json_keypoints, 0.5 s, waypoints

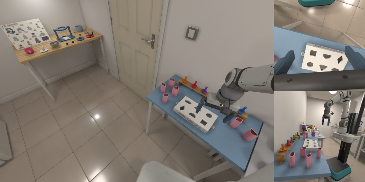R 431 11 275, 0 0 -100, -1 100 0, 110. Base. Head 27 47. Camera -2 188 769, 61 31 -73, 45 -89 0
{"arm": {"points": [431.2, 10.9, 395.4, 431.5, -54.3, 275.5, 430.3, 75.7, 275.3]}, "base": [0.0, 0.0, 0.000], "head": [0.469, 0.812]}

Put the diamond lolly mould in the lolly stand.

{"arm": {"points": [429.3, 8.8, 396.7, 429.9, -56.2, 276.7, 428.8, 73.8, 276.7]}, "base": [1.4, -0.5, 0.201]}
